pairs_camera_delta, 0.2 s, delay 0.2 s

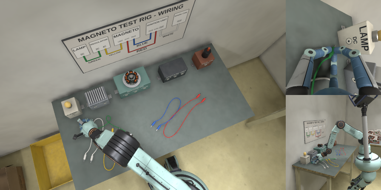R -366 162 1173, -64 -28 71, 30 -95 -10, 8, tips 0 -13 145, 8 5 144, -11 8 146. Base. Camera 2003, 1 -32 -95

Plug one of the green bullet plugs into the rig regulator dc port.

position x=+10 y=+7 z=-46 rotation rx=-1.4 ry=+3.3 rz=+5.5 grip=-3 thumb thumb_x=+0 thumb_y=+1 thumb_z=+0 index index_x=+1 index_y=+0 index_z=+0 middle middle_x=+1 middle_y=-4 middle_z=-1 | base forward=+0 left=+0 turn_left=+0.0
